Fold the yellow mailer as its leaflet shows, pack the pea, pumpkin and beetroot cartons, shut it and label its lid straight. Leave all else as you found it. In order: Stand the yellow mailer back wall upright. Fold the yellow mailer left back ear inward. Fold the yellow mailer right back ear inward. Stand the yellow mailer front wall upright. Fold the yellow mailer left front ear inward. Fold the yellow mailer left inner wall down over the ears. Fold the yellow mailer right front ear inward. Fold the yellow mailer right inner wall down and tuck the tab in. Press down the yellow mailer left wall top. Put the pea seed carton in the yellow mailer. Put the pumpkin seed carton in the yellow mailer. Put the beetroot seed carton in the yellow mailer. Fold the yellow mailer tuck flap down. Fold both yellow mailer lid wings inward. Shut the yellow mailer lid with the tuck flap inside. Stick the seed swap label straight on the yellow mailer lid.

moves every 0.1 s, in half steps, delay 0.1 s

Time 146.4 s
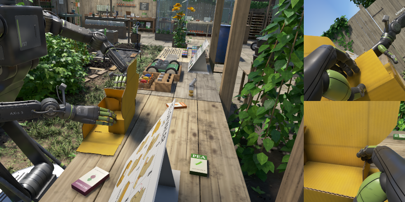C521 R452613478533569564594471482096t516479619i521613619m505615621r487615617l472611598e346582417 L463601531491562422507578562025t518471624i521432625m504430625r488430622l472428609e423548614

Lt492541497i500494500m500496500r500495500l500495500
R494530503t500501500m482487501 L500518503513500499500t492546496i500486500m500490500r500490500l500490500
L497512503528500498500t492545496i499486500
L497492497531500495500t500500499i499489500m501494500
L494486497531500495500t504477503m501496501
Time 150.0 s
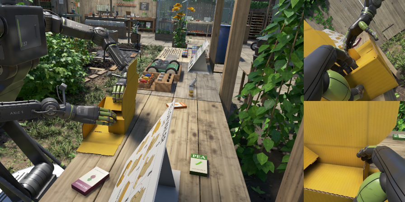C521 R452613478534569564594471482096t515481619i521613619m505614620r487615617l472611598e346582417 L462613530494586449511551585030t515472623i521428625m504426625r488429622l473429610e426541612

Rm482490502 L500518492530498499500
L500516492526500498500t501496500i500504500m500502500l500501500
L499516493524500496500t501495499
Rt500500501r508485504 L499516493524500496500t501493499i499504500m500502500
L499516493523500498500t501492498i499505499l500501500
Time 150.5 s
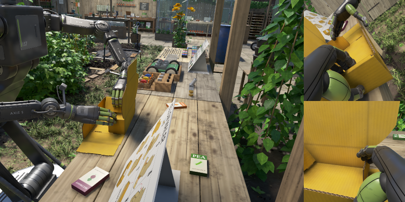C521 R452613478534569564594471482096t516480618i521613619m505614621r487615617l472611598e346582418 L462617529497596472512528595029t516472623i521429625m504428625r488429622l473430610e430531607

L499514493521500499500t501491498i500506499m500503500r500502500l500502500e511480473
L499514493521500499500t501489497i500506499e512486469
L497516491521500499500t501488497m500502499r500502499e512482464
L497512491516500499500i500505499m500502499r500502499l500501500e508486473
L499508493507500499500t501490498
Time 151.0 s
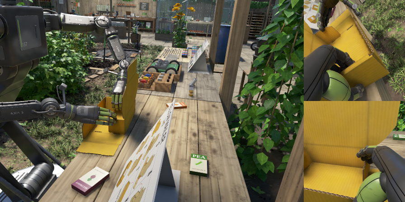C521 R452613478534569564594471482096t516480619i521613619m506614621r487615617l472611598e346582417 L462620529499600492512508599022t516470623i521433624m504431624r488432621l473432610e434524599

Rt500499500 Lt500493499i500502500
Lt500495500i500500501m500499501r500500501
Lt500498500i500498501m500498501r500499501
Rt500501500 Lt501485496i500504499m500501500r500501500
Rm482489501r508485504 L500504497t502479493i500508498m500504499r500503499
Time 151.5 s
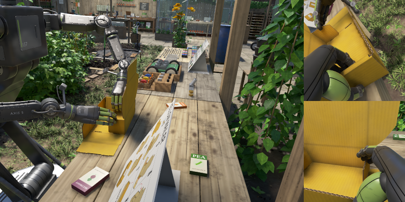C521 R452613478534569564594471482096t516479619i521613619m506614621r487615617l472611598e346582417 L462620529499600494512506599025t515471624i521432625m504431625r488432622l473433610e434523598

L500504500t502476492i499511498m500506499l500502500e497512508
Rr508484504 L499502499i499510498l500503500
L500502500t502477491i499511497m500505499
L500502500t503476490i500512496
L501502501t503476490i500513496m500506498r500503500
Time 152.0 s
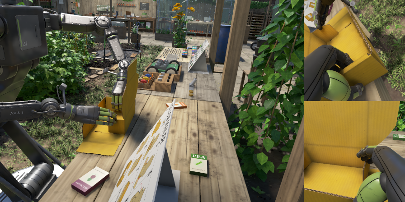C521 R452613478534569564594471482096t516480619i521613619m505614621r488614617l472611598e346582417 L462621530499600494512506599020t515468623i521434625m504433625r487433621l473435610e434524599

L500502503t503475490i500514496
Lt503474490r500504499
Rm482490501 Lt503474489i499515496m501507498r501505499
Lt503471487i499517495m501509497l500502500
hold
Rm482491501 Lt504470486i500518494
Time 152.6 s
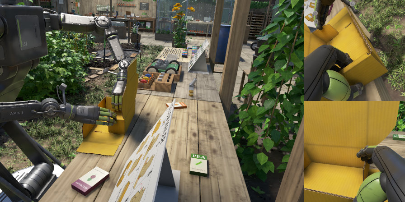C521 R452613478534569564594471482096t516480619i521613619m505613621r488614617l472611598e346582417 L462621530499600493512507599019t515467623i521434625m504433625r488434622l472436610e433525600

Lt504469485i499519494m500509497r500505498l500502499
Rr508485504 Lt504468485i499519494m500510497
Lt504467484
Rm481491501 L501502501t504466483i500519493l500502500
hold
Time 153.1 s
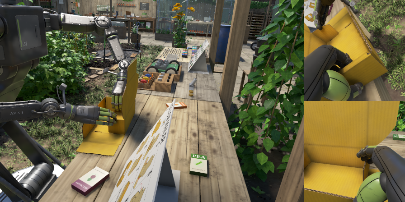C521 R452613478534569564594471482096t516480619i521613619m505614621r488614617l472611598e346582417 L462621530499600493512507599017t515466623i521435625m504434625r488435621l472437609e433525600

Lt505465482i499520493m501509496
L500502500
hold
hold
hold
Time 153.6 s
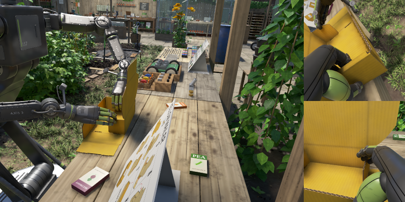C521 R452613478534569564594471482096t516480619i521613619m505614621r488614617l472611598e346582417 L462621531499600494512507599013t516464623i521436625m505436624r488436621l472437609e433525600

hold
hold
Rm481491501
Rt499500500
hold
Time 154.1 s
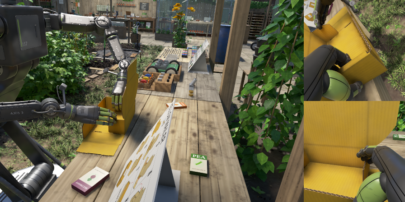C521 R452613478534569564594471482096t516480619i521613619m505614621r488614617l472611598e346582417 L462621531499600494512506599013t516464622i521437625m505436624r488436621l472438609e433525600

hold
hold
hold
hold
hold
hold
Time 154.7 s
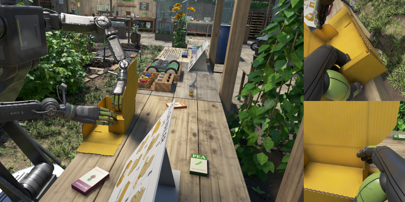C521 R452613478534569564594471482096t516480619i521613619m505614621r487614617l472611598e346582417 L462621531499600494512506599012t516464622i521437625m505436624r488436621l472438609e433525600

Rm481491500
hold
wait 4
Rm481492501
hold
hold
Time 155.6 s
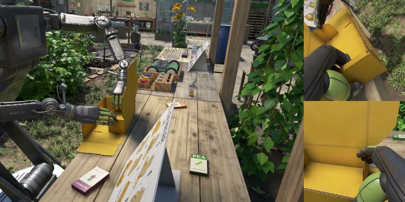C521 R452613478534569564594471482096t516480619i521613619m505614621r488614617l472611598e346582417 L462621531499600494512506599012t516463622i521437625m505436624r488436620l472438609e433525600

hold
Li500517494r500503500l501501500
Rt501500500
hold
Li498516494r500504499
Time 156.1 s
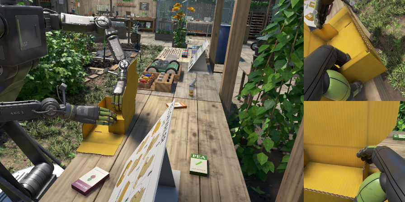C521 R452613478534569564594471482096t516480619i521613619m505614621r487615617l472611598e346582417 L462621531499600494512506599011t516463622i521438625m505437623r487437621l473438609e433525600

hold
hold
hold
hold
Rt499500500
hold
Rr508484505
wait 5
Rr508484504
hold
hold
